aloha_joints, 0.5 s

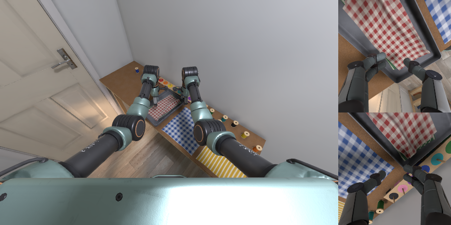R joints 43 -15 58 -12 -97 4, 635 -105 88, 8 0 -100, 99 7 8, 38, tips 0 -28 145, 12 27 147, -12 27 147. L joints 47 -16 51 -10 -100 13, 623 89 87, -3 0 -100, -100 -6 3, 38, tips 0 28 145, 12 -27 147, -12 -27 147. Torso joints 726. Base. Head 0 56. Camera 126 0 696, 56 0 -83, 0 -100 0
[0.816, -0.275, 0.886, -0.182, -1.741, 0.233, 0.30, 0.000, 0.028, 0.145, 0.012, -0.027, 0.147, -0.012, -0.027, 0.147, 0.744, -0.260, 1.020, -0.202, -1.693, 0.069, 0.30, 0.000, -0.028, 0.145, 0.012, 0.027, 0.147, -0.012, 0.027, 0.147, 0.726, 0.000, 0.000, 0.000, -0.001, 0.979]

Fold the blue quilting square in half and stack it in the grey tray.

[0.876, -0.291, 0.756, -0.187, -1.650, 0.082, 0.30, 0.000, 0.028, 0.145, 0.012, -0.026, 0.147, -0.012, -0.027, 0.147, 0.711, -0.241, 1.068, -0.191, -1.778, 0.235, 0.30, 0.000, -0.028, 0.145, 0.012, 0.027, 0.146, -0.012, 0.027, 0.147, 0.726, 0.000, 0.000, 0.000, -0.002, 0.979]
